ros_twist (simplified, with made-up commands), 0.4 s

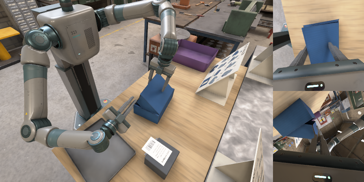R 584 -133 158, -4 100 1, -77 -3 64, 12. L 626 55 139, -14 -1 -99, 99 4 -14, 83. Base. Camera 866 -519 694, -40 59 -70, 83 55 -1

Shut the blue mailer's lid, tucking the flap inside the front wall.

right_twist: {linear: {x: 0.060, y: -0.137, z: 0.030}, angular: {x: -0.88, y: -0.52, z: -0.20}}
right_gripper: {position: 0.012}
left_twist: {linear: {x: -0.017, y: -0.010, z: -0.034}, angular: {x: 0.02, y: -0.38, z: 0.03}}
left_gripper: {position: 0.082}
cmd_vel: {linear: {x: 0.000, y: 0.000}, angular: {z: 0.000}}
